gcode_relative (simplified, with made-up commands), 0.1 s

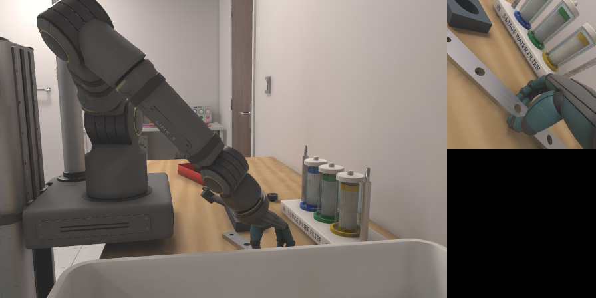R 349 -195 11, 0 1 -100, 94 33 0, 26, tips 13 23 103, 19 63 105, 5 62 104. Base. Camera 144 -812 328, 18 97 -16, 98 -19 0

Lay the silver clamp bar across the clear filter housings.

G91 G1 X0.0 Y0.0 Z0.0 A0.0 B0.0 C0.0 S10.2
M100 (thumb) 0.0 3.6 -0.8
M100 (index) -0.1 -3.6 0.0
M100 (middle) -0.1 -4.3 -0.8
